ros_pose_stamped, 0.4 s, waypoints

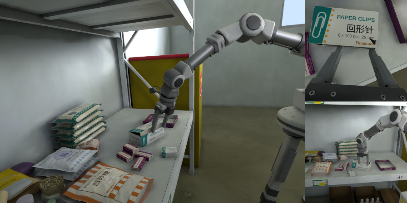R 691 187 568, 35 -18 -92, -47 -88 0, 60. Camera 481 860 876, 31 -91 -26, -95 -31 -6
pose: {position: {x: 0.6906, y: 0.1868, z: 0.5677}, orientation: {x: 0.950, y: -0.239, z: 0.194, w: 0.047}}
gripper: {position: 0.0599}

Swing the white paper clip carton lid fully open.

pose: {position: {x: 0.7017, y: 0.1957, z: 0.5717}, orientation: {x: 0.935, y: -0.232, z: 0.260, w: 0.066}}
